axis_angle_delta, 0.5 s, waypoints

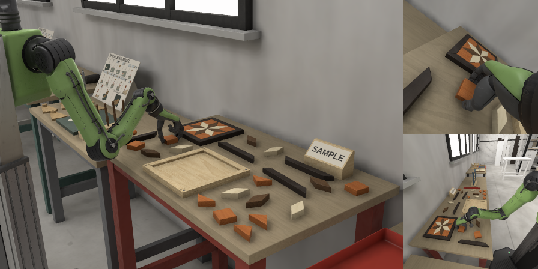R 495 -285 18, -1 -3 -100, 90 -43 0, 47, tips 15 15 124, 24 78 126, 6 78 125, -10 40 59. Base. Camera -921 -1390 683, 78 52 -34, 54 -84 -4

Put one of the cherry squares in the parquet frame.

position: 0.1 0.0 4.3; rotation: -0.99 0.13 -0.02 1.1; gripper: 3.3; thumb: 0.1 1.1 -0.1; index: 0.0 -0.6 -0.1; middle: 0.0 -0.6 -0.1; ring: 0.0 0.1 -0.2
